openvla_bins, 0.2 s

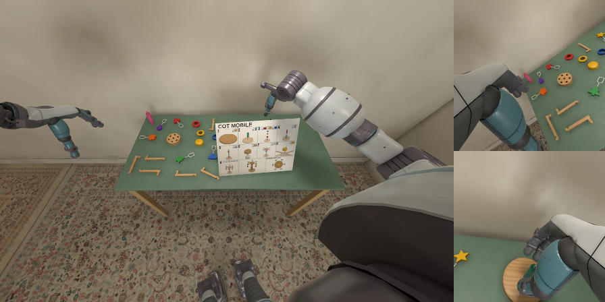R 221 -226 816, -19 51 84, 36 -76 54, 46, tips 21 25 154, 34 91 155, 9 91 154. L -511 -49 551, 0 58 81, -5 81 -58, 119, tips 22 14 152, 30 -130 154, 6 -130 154. Base. Head -20 54. Camera 776, 0 -59 -81

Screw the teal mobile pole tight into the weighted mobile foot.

105 134 104 104 96 104 98 128 128 128 128 128 128 128 128 128 128 128 128 128 128 128 255 128 128 128 128 128 128 128 128 128 128 128 128 128 128
